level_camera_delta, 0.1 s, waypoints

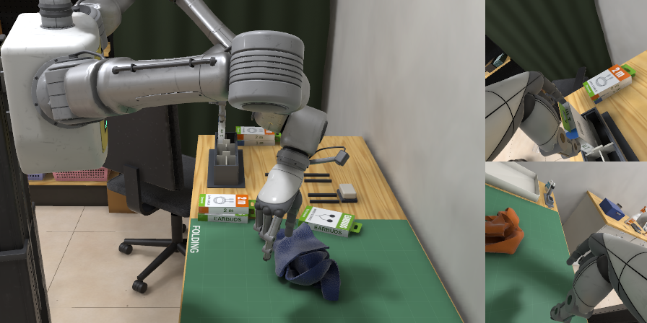R 86 622 948, -1 100 -1, -54 -1 -84, 53, tips 11 4 134, 16 99 135, 7 47 80, -11 44 71. L -50 658 1749, 6 100 2, 8 2 -100, 44, tips 12 -10 134, 17 -92 136, 7 -48 73, -11 -44 66. Base. Camera 1636, 1 43 90, 100 -2 0

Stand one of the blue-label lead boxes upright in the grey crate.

R499500500500500500500t500500500i500499500m500500500r500500500 L498516499501500501485t500497500i500503500m500500500r500500500 B500500500
